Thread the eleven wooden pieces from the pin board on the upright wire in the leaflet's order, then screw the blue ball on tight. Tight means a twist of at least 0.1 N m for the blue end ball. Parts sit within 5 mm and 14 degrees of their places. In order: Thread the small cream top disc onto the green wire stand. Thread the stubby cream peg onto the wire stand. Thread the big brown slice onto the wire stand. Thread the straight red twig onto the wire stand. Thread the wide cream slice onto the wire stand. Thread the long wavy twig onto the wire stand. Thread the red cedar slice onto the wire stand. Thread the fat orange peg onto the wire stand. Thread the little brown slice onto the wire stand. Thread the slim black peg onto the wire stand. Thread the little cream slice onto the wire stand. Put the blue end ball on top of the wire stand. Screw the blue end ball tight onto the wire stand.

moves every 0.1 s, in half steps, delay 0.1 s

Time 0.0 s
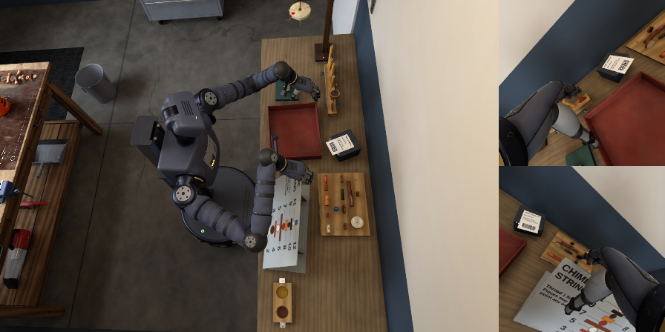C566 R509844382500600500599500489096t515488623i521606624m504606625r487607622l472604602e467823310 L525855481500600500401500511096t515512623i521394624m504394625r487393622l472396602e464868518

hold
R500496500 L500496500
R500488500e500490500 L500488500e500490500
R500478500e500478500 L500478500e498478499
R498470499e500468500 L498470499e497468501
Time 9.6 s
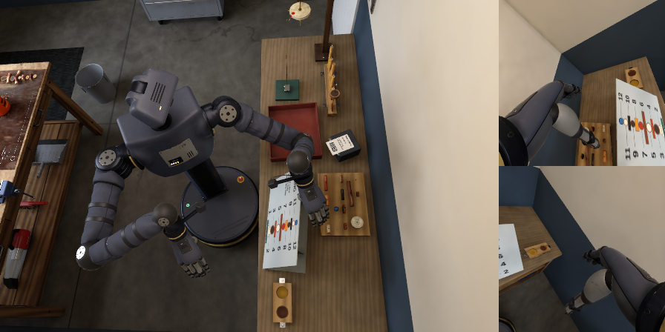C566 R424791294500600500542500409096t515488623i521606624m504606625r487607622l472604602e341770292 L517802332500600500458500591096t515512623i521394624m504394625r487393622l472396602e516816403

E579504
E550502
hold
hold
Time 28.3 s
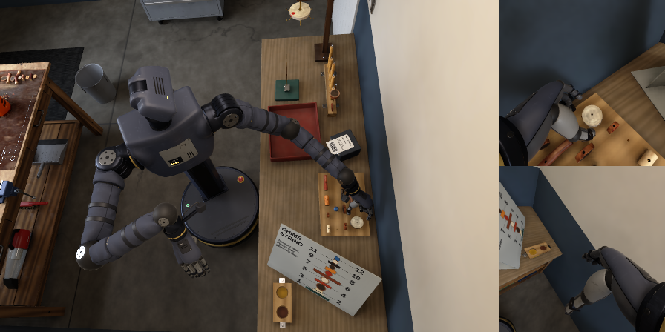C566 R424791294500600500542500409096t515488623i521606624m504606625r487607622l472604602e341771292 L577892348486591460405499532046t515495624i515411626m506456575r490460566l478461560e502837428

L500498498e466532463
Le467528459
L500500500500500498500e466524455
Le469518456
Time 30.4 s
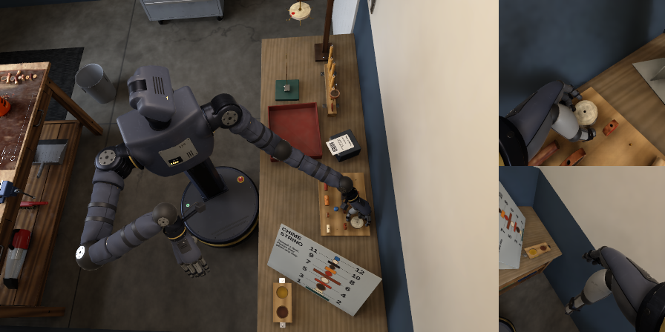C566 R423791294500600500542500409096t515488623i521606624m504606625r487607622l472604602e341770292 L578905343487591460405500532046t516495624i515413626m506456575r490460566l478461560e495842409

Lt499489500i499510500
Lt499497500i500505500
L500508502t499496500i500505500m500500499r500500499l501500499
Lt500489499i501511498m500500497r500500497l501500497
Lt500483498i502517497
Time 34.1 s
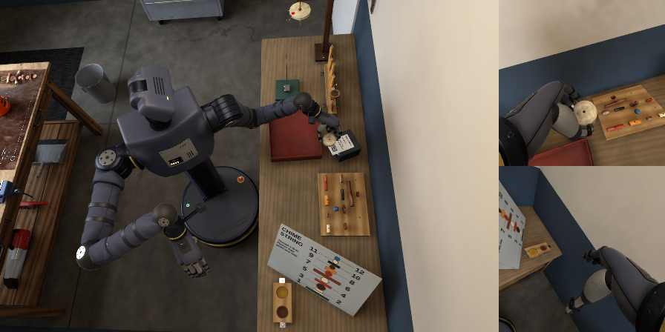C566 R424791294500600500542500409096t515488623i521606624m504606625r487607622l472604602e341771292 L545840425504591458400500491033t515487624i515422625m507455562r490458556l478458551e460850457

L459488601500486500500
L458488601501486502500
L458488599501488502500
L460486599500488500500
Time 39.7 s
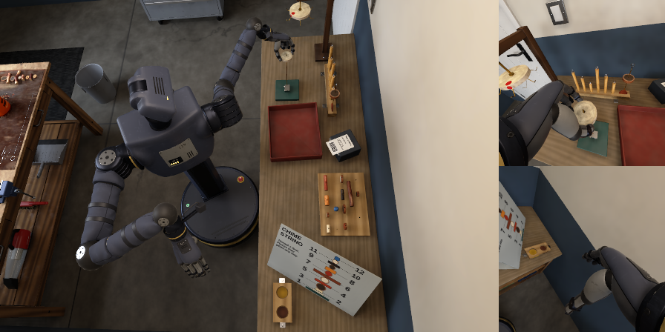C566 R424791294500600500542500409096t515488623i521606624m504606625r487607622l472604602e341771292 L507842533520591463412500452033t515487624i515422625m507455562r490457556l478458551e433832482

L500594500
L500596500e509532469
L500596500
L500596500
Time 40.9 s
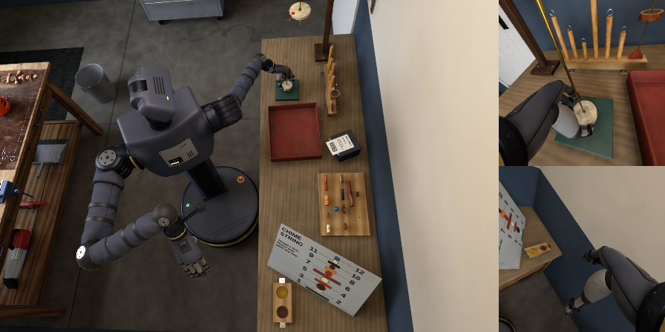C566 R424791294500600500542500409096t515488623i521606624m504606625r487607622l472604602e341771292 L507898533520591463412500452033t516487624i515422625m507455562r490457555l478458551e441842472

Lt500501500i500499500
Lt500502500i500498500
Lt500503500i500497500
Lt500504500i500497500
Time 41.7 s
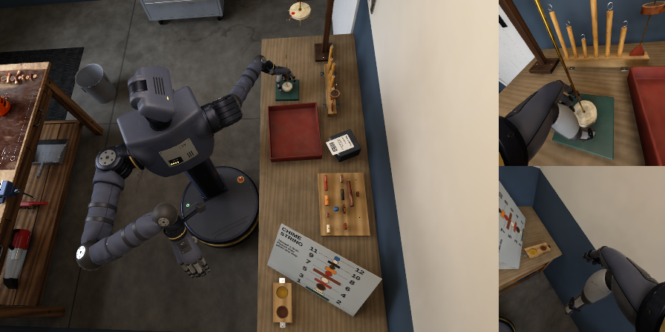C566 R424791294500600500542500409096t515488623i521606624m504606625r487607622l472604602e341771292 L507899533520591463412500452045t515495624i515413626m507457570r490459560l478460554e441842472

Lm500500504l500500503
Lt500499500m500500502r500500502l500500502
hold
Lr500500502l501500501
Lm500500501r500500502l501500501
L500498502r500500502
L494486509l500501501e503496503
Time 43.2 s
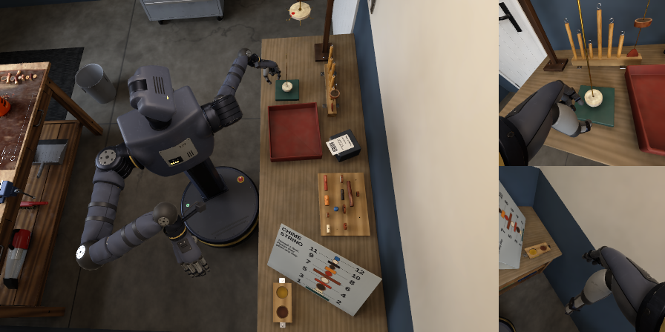C566 R423791294500600500542500409096t515488623i521606624m504606625r487607622l472604602e341770292 L486884531520591463412500452019t515476624i515429626m506457574r490459566l478461559e426844464

L530444427498508500500t501494499i501509498m500500498r500500499l500500499e540540446
L551438432498506500500t500499500i500501500m500499500r500500501l501500500e542528461
L557436433498506501500e529518474
L555436431500508502500m500500501r500500501l500500501e523512483
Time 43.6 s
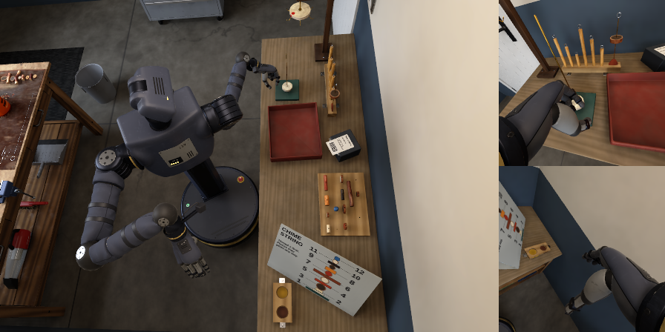C566 R424791294500600500542500409096t515488623i521606624m504606625r487607622l472604602e341770292 L492872515519591463410500456014t515474624i515433625m506456574r490460566l479461559e433851454

L554436429500508500500e524510485
L556442427498508500500
L557450423498508500500
L558460419498506500500
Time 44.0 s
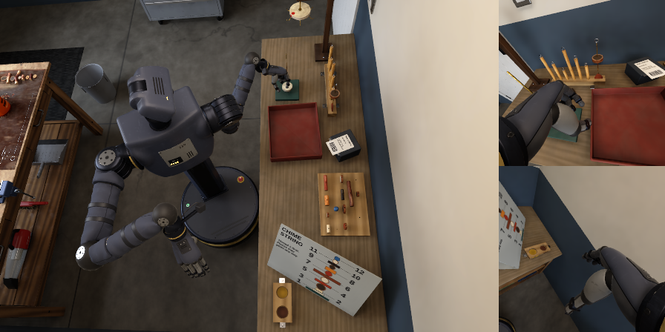C566 R423791294500600500542500409096t515488623i521606624m504606625r487607622l472604602e341770292 L504858499516591462408500461017t515476624i515431626m506457574r490460566l478461560e438853451

L557466417498506500500e533512473
L554474412499508498500e535512465
L553484408499508498500e530512460
L551492405500506500500e525512457
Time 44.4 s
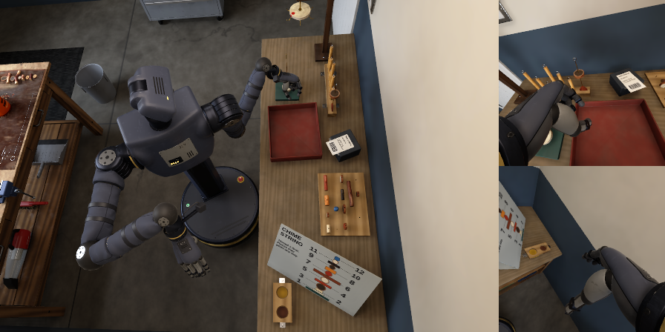C566 R424791294500600500542500409096t515488623i521606624m504606625r487607622l472604602e341770292 L516852480515591461406500466017t515476624i515431626m506457574r490460566l478461560e445856443

L549498405500506500500e523512456
L549500405498506500500e523510454
L549500405498506500500e523506454
L551498405500506500500e523504454
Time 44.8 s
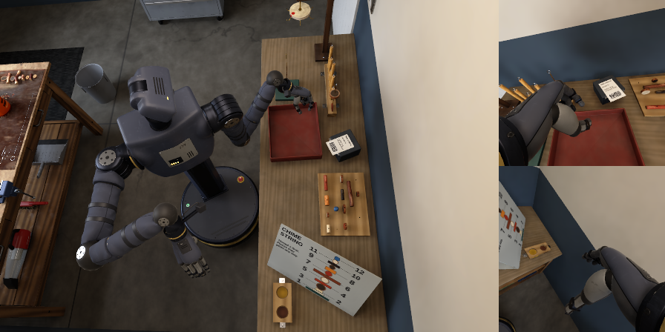C566 R424791294500600500542500409096t515488623i521606624m504606625r487607622l472604602e341770292 L527851458512591460405500470017t515476624i515431626m506457574r490460566l478461560e450858433

L549500405500506500500e525502455
L549500405500506500500e525502455
L549500405500506498500e525500457
L549498407499508498500e527498457
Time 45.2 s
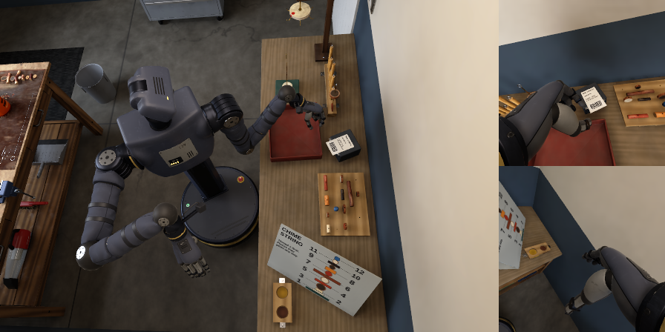C566 R424791294500600500542500409096t515488623i521606624m504606625r487607622l472604602e341771292 L538851437510591460403500474017t515476624i515431626m506457574r490460566l478461560e455858423

L549500407498508500500
L549500405500506500500
L546504402500506500500
L538510400500506500500
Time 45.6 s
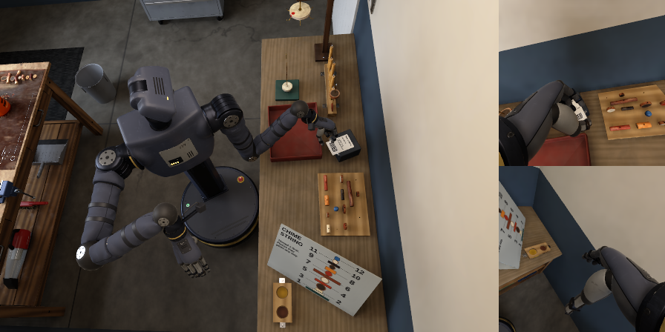C566 R424791294500600500542500409096t515488623i521606624m504606625r487607622l472604602e341771292 L549851416508591459402500480017t515476624i515431626m506457574r490460566l478461560e462857414

L528516400500506498500
L516526399499506498500
L507534401498506500500
L496542403500506500500e469498474
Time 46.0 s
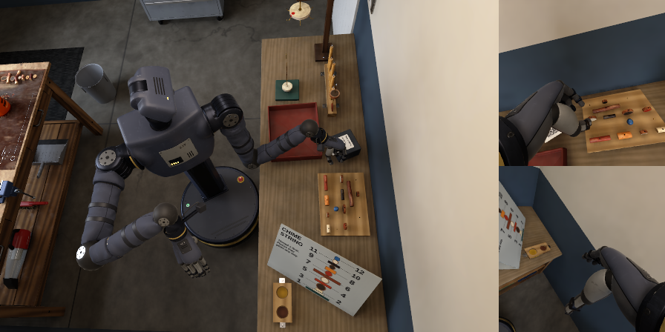C566 R424791294500600500542500409096t515488623i521606624m504606625r487607622l472604602e341771292 L554856393506591458401500485017t515476624i515431626m506457574r490460566l478461560e460856404

L487546407500506500500e466506513
L480552409499506498500e470512538
L478554412499506498500e481512547
L476554412500506500500e494506544
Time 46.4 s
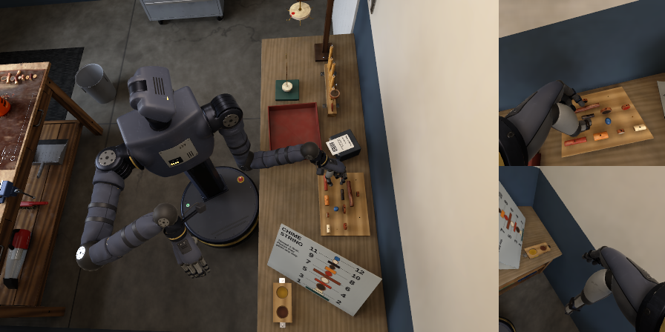C566 R424791294500600500542500409096t515488623i521606624m504606625r487607622l472604602e341771292 L551867372505591458401500489017t515476624i515431626m506457574r490460566l478461560e454858410

L476554410500506500500e507502539
L476554410498506500500e517502533
L477554414498508500500e527500525
L482552428e530496521
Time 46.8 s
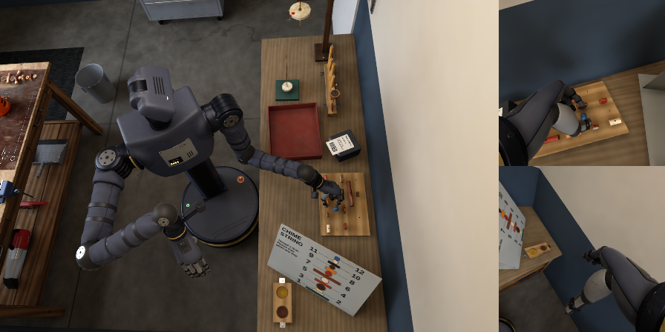C566 R424791294500600500542500409096t515488623i521606624m504606625r487607622l472604602e341771292 L546879352503591458400500494017t515476624i515431626m506457574r490460566l478461560e457858416

L486550447500504500500e531496518
L491540469e522498513
L497528487e514498510
L499516496e512498511
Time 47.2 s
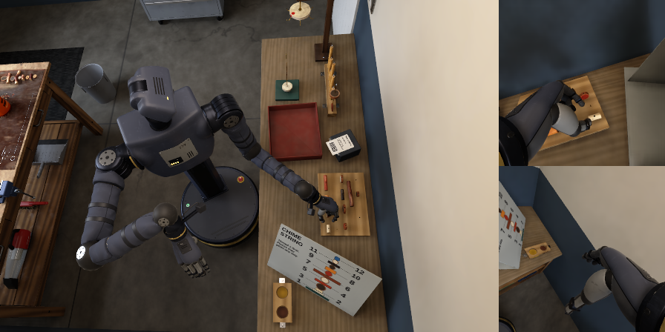C566 R424791294500600500542500409096t515488623i521606624m504606625r487607622l472604602e341771292 L543889341502591458400500497017t515476624i515431626m506457574r490460566l478461560e462857419

L500510498e511498513
L500506500
hold
hold
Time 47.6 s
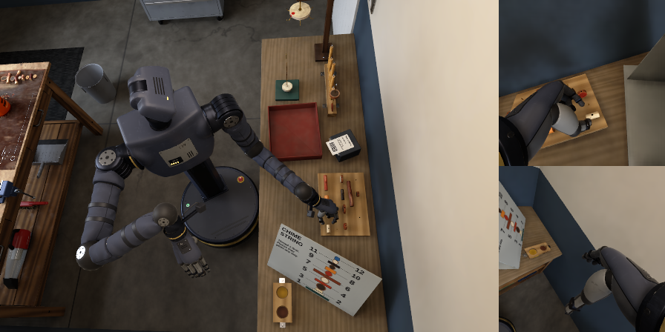C566 R424791294500600500542500409096t515488623i521606624m504606625r487607622l472604602e341771292 L543891341502591458400500497017t515476624i515431626m506457574r490460566l478461560e464857421

hold
hold
hold
L500498500
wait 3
L502512492e513496505
L505526487e523494507
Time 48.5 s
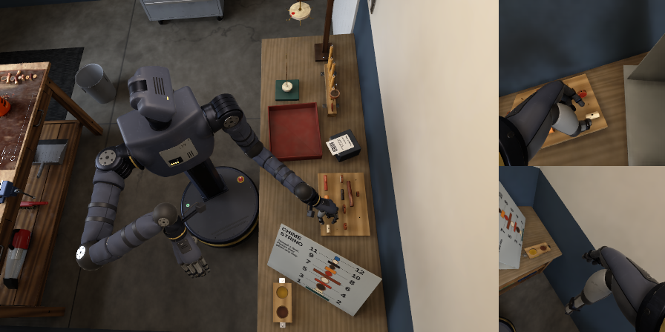C566 R424791294500600500542500409096t515488623i521606624m504606625r487607622l472604602e341770292 L543891341502591458400500497017t515476624i515431626m506457574r490460566l478461560e465857421

L508536485500500502500e519496496
L506540483e508498485
L505536487e501498486
L501530494e499500494
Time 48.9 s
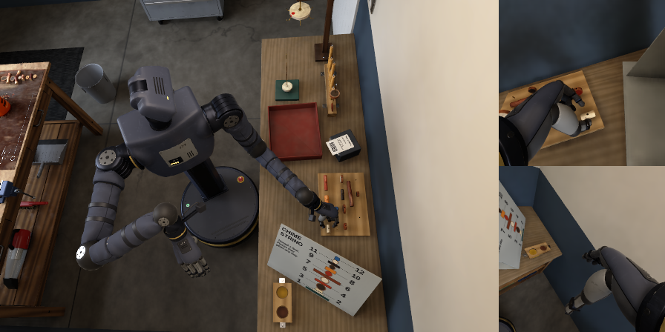C566 R424791294500600500542500409096t515488623i521606624m504606625r487607622l472604602e341770292 L544900337501591458400499497017t515476624i515431626m506457574r490460566l478461560e467856419

L499524498e504500501
L500522500e507498506
L501514502e505498505
hold
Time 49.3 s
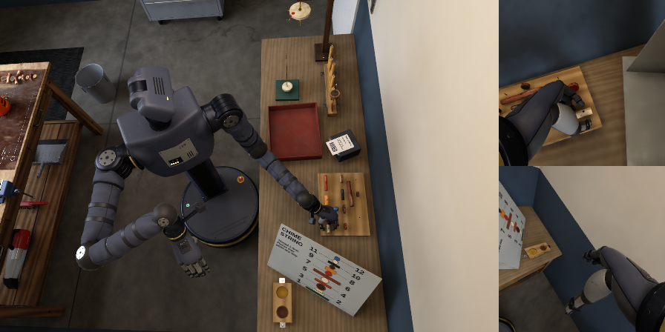C566 R424791294500600500542500409096t515488623i521606624m504606625r487607622l472604602e341770292 L545905337501591458400500497017t515476624i515432626m506457574r490460566l478461560e469856420

L498504501500500500500t500499500
Lt500495500i500505500
L500504500t500495500i500506500
Lt499495500i500507500
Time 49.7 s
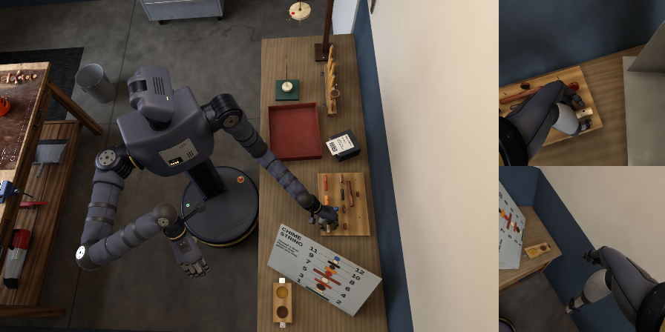C566 R423791294500600500542500409096t515488623i521606624m504606625r487607622l472604602e341771292 L545905337501590457400500497012t516473624i515434626m506457574r490460566l478461560e469856420

Lt499495500i500507500
Li501508499
Lt500495500i501508499
Lt500499499i501503499
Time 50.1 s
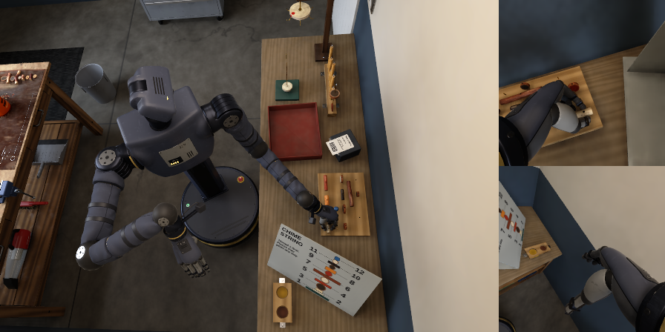C566 R423791294500600500542500409096t515488623i521606624m504606625r487607622l472604602e341771292 L545905337501590457400500497005t515469625i516441626m506457574r490460566l478461560e469856420

Lt500495498i501506498m500500499r500500499l501500499
Lt500491497i501510496m500500497r500500497l501500497
Lt500488497i501512496
Li502511496m500500497r500500497l501500497
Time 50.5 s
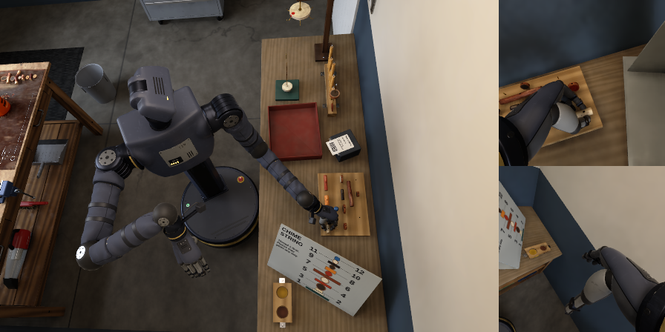C566 R424791294500600500542500409096t515488623i521606624m504606625r487607622l472604602e341771292 L545905337501590457400500497004t516468624i516442625m506457572r490460564l479461557e469856420

Lm500500497r500500497l501500497
Lm500500497r500500497
Lm500500497r500500497l500500498
hold
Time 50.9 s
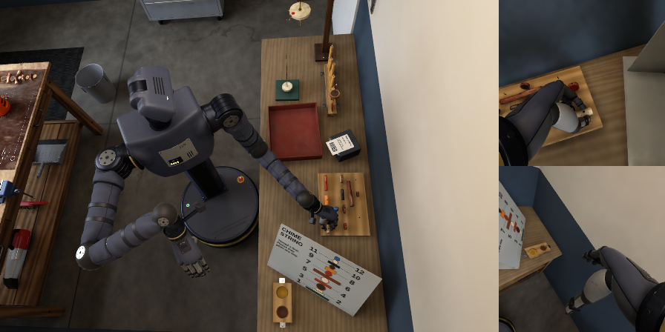C566 R424791294500600500542500409096t515488623i521606624m504606625r487607622l472604602e341771292 L545905337501590457400500497004t516468624i516442625m506456567r491460560l479461554e469856420

Lm500500497r500499497l500499498
hold
L498500500m500500497
L498490500r499499498l500499499
L498478500t500491497i501510497m500499498
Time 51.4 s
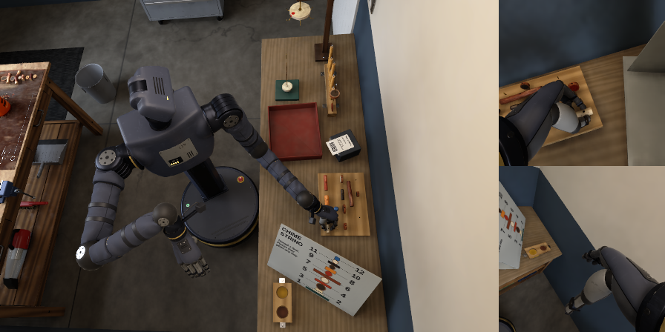C566 R424791294500600500542500409096t515488623i521606624m504606625r487607622l472604602e341771292 L545904337501591458400500497004t515468624i516442625m507456564r490459557l479460552e469856420

L500460502t501495498i501507498r499499499l500499499
L499446506t501496499i501505499m500500501r500499501l500499501
L503430521500498500500t501495499m500500502r500500502l500500502
L509420541500496500500m500500502
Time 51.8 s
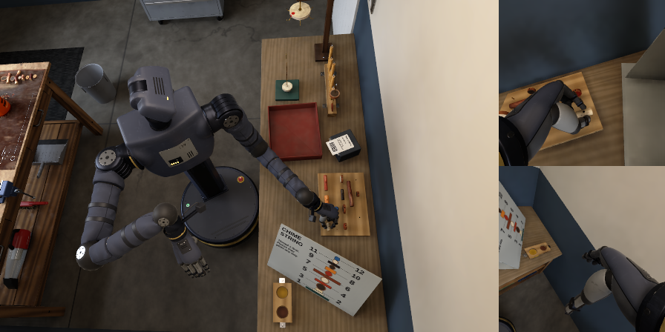C566 R424791294500600500542500409096t515488623i521606624m504606625r487607622l472604602e341771292 L545892339502591458400500496005t515469624i516441626m507456564r490458558l478459552e469856422

L511428564500496500500i501506498m500500502r500500501
L513440583500494500500t501493498i501508497m500500501e508492563
L513446592500492500500t501492498i501509497m500500499r500500499l500500499
L513448592500492502500t501490497i501509497m500500498r500499498
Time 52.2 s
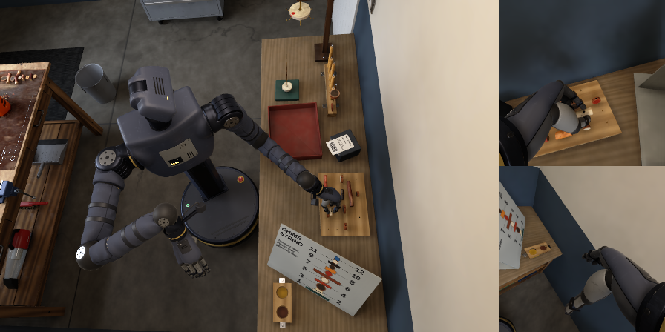C566 R424791294500600500542500409096t515488623i521606624m504606625r487607622l472604602e341770292 L548878356504590458400500491005t516469624i516442625m507456566r490458558l478459553e470854435

L514448590500492502500t501489497i502510497l500499498
L516448590502492500500t501488497i502511497m500500498
L513448592502494500500i502511496
L509450593500494500500t501489497i501512496m500499499r500500499
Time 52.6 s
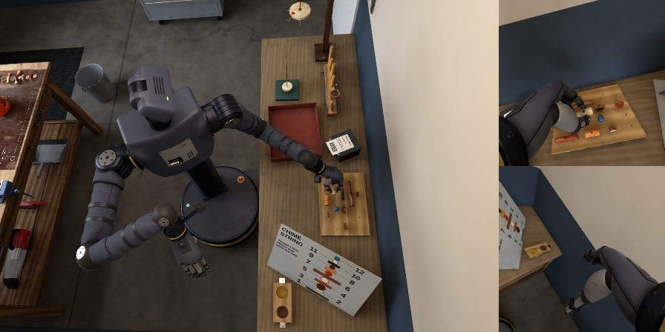C566 R424791294500600500542500409096t515488623i521606624m504606625r487607622l472604602e341771292 L551866376506591458401500486004t516468624i517442626m507455563r490457557l478458551e470851447

L505452594500492500500t501490497i501511496e492480560
L500456595500492500500t501489497
L493460597500492500500
L487464598500492500500
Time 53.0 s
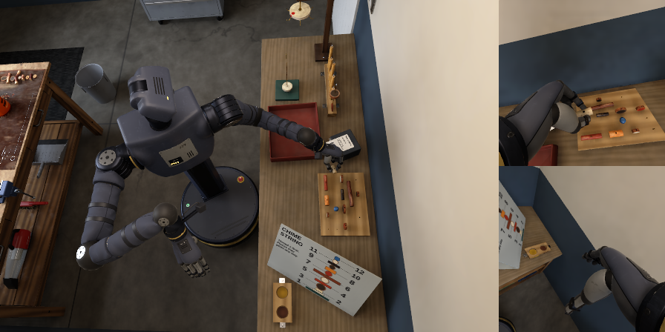C566 R424791294500600500542500409096t515488623i521606624m504606625r487607622l472604602e341771292 L551856398509590458402500480005t516468624i516442626m507455563r490457556l478458551e466847460

L481468598502492500500
L474470599502492500500
L473474598500492500500e446476547
L471476598500492500500
